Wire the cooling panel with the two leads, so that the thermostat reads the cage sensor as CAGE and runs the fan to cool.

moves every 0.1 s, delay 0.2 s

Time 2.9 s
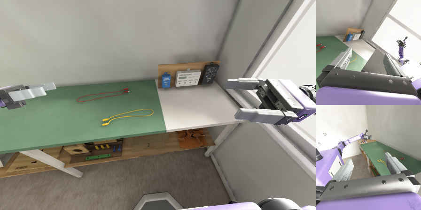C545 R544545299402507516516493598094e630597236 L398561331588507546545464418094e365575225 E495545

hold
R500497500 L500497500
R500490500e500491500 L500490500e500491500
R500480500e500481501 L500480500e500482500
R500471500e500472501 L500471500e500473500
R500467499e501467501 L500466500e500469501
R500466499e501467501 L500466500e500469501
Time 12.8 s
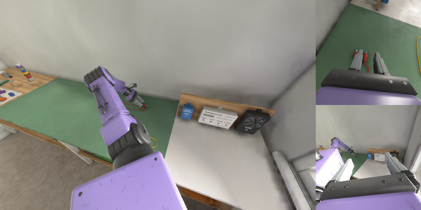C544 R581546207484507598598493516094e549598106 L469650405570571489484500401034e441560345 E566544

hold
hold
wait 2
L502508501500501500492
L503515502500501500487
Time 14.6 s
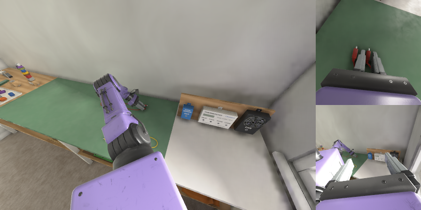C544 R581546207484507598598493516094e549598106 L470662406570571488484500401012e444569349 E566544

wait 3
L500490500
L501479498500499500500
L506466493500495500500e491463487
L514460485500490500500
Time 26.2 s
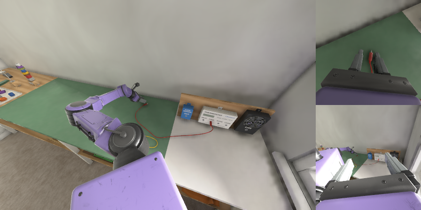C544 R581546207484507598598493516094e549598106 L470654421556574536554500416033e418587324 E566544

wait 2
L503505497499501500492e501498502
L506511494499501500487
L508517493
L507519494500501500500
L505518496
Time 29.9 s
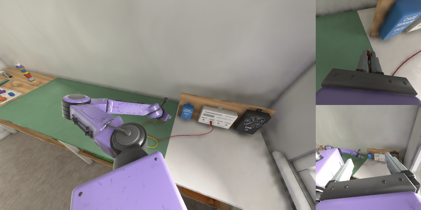C544 R581545207484507598598493516094e549598106 L527648367547575547571499429012e422581331 E566544

L563497458501492500500
L564497459501492500500
L565497460500492500500
L566498462500492500500
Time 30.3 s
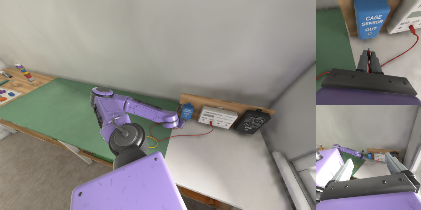C544 R581545207484507598598493516094e549598106 L544648356544575550576500435012e446581350 E566544

L568498463500492500500
L569498465500492500500
L570497466500492500500
L571497468500491500500
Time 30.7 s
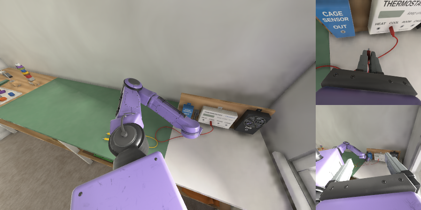C544 R581545207484507598598493516094e549598106 L563647345539575554581500442012e480578359 E566544

L572497470500491499500
L572498472500491499500
L573497475500492499500e573507464
L574497478499492499500
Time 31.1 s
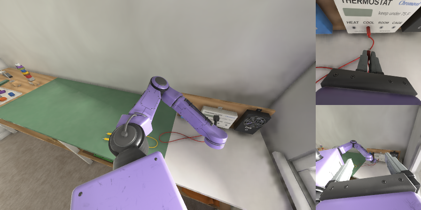C544 R581545207484507598598493516094e549598106 L585647336533574558587500450012e509576352 E566544

L574498482499491500500
L575497486499491500500
L576498489500491500500
L573498496500492499500
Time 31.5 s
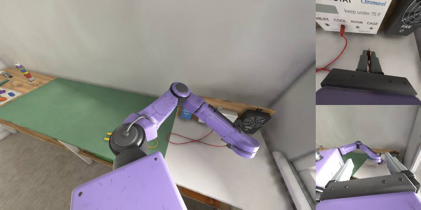C544 R581545207484507598598493516094e549598106 L607646330527575561591500459012e529579339 E566544

L568500504500493499500
L553502514
L536504521500497499500
L520504520501499499500
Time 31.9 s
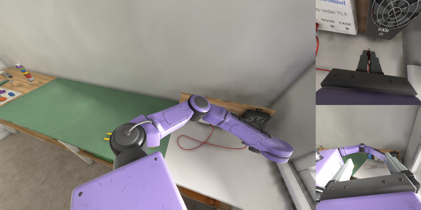C544 R581545207484507598598493516094e549598107 L629645328521575563595500468012e543584320 E566544

hold
hold
hold
hold
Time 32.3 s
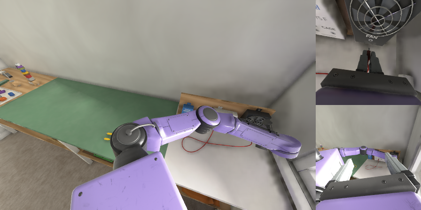C544 R581545207484507598598493516094e549598106 L636646333520575563595500470012e545586315 E566544

hold
hold
L501500506
L503501510
L505501514
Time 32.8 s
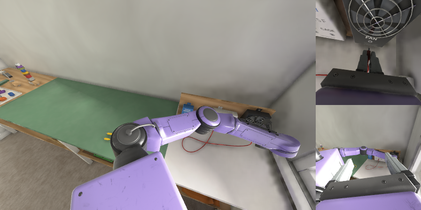C544 R581545207484507598598493516094e549598106 L637646334521574564595500469012e545586315 E566544

L506502514
L505501512
L503501509
L502500507
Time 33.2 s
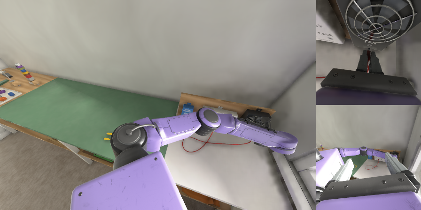C544 R581545207484507598598493516094e549598106 L638647338521574564595500469012e546587313 E566544

L502500506
L502500505
L502499505
L502499505
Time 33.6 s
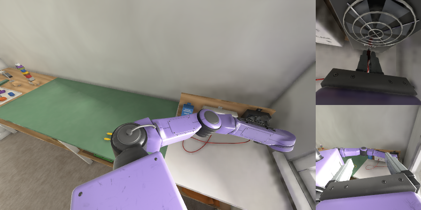C544 R581545207484507598598493516094e549598107 L639647340521575563595500469012e546588312 E566544

hold
hold
hold
L502500507
L503500511502500499500
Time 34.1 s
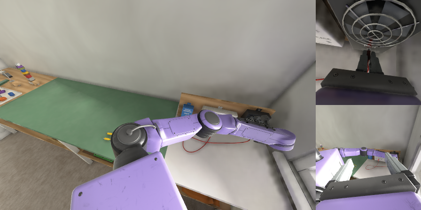C544 R581545207484507598598493516094e549598107 L639647340520575563595500470012e546588312 E566544

L504500514
L505500516503500499500
hold
hold
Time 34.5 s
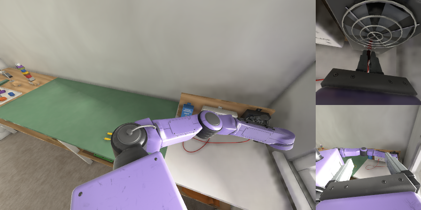C544 R581545207484507598598493516094e550598107 L640647342520575563595500470012e547589311 E566544

hold
hold
L502500507
L501500503501501499500
L500500501
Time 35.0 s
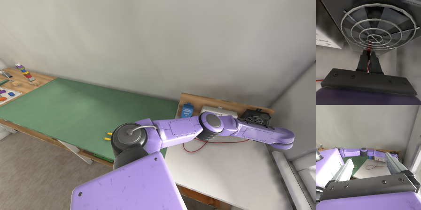C544 R581545207484507598598493516094e550598107 L640647342520575563595500470012e547589310 E566544

L500500500
L500500499
hold
hold
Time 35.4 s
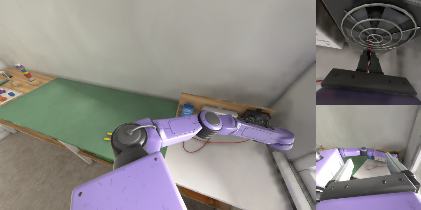C544 R581545207484507598598493516094e549598106 L639647341521574564595500469012e546588312 E566544

L499499500
L500499499
hold
hold
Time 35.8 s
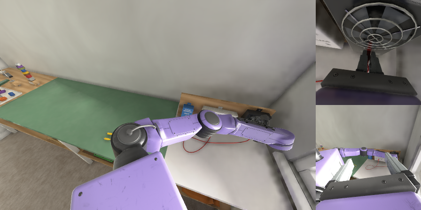C544 R581545207484507598598493516094e549598106 L639647341521574564595500469012e546588312 E566544

hold
L500500500499500500516
hold
hold
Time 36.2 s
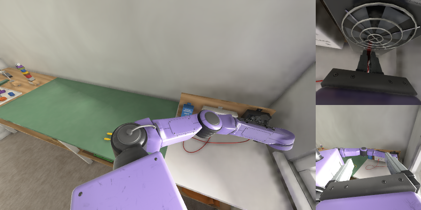C544 R581545207484507598598493516094e549598106 L639647341521574564595500469028e546588311 E566544

L499500501500500500500
hold
hold
hold
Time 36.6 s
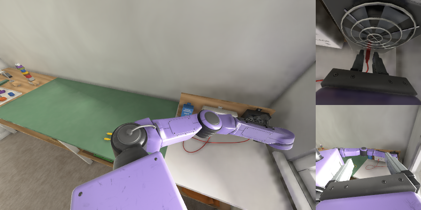C544 R581545207484507598598493516094e549598106 L639647341521575563595500469028e546588312 E566544

hold
L498492493500500500503
L494484485500501500506
L486471479501504499500
L476462479502509499500
